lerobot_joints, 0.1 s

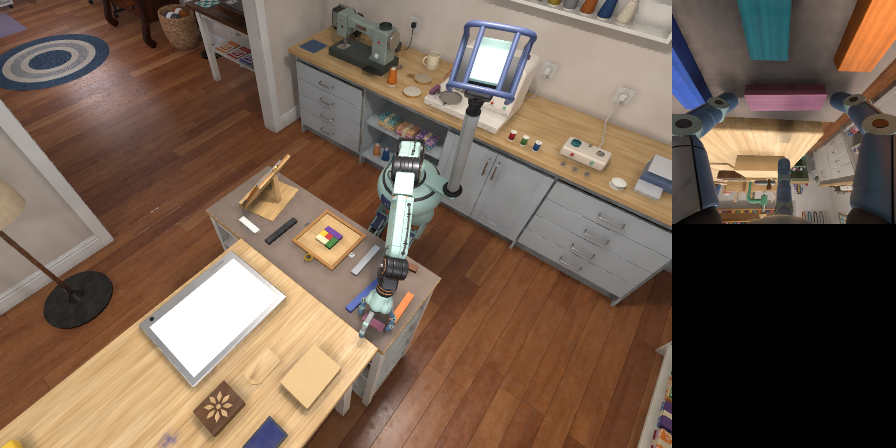R joints -29 46 61 -22 41 -25, 653 322 896, 45 5 -89, 35 91 23, 114, tips 0 -65 146, 56 32 146, -56 33 147. Torso joints 210. Base. Camera 1126 570 2126, -47 -40 -79, -65 76 0
{"j1.pos": -29.1, "j2.pos": 45.8, "j3.pos": 61.3, "j4.pos": -22.3, "j5.pos": 40.7, "j6.pos": -24.5, "grip.pos": 80, "thumb_x.pos": 0.0, "thumb_y.pos": -64.9, "thumb_z.pos": 146.3, "index_x.pos": 56.4, "index_y.pos": 32.1, "index_z.pos": 146.4, "middle_x.pos": -56.2, "middle_y.pos": 32.6, "middle_z.pos": 146.8, "t1.pos": 210.3, "forward.pos": 0.0, "left.pos": 0.0, "turn_left.pos": 0.0}

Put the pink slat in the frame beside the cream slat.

{"j1.pos": -29.0, "j2.pos": 46.1, "j3.pos": 61.6, "j4.pos": -22.4, "j5.pos": 40.0, "j6.pos": -24.6, "grip.pos": 80, "thumb_x.pos": 0.0, "thumb_y.pos": -64.6, "thumb_z.pos": 146.4, "index_x.pos": 56.5, "index_y.pos": 32.3, "index_z.pos": 146.4, "middle_x.pos": -56.4, "middle_y.pos": 32.8, "middle_z.pos": 146.8, "t1.pos": 210.3, "forward.pos": 0.0, "left.pos": -0.3, "turn_left.pos": 0.0}
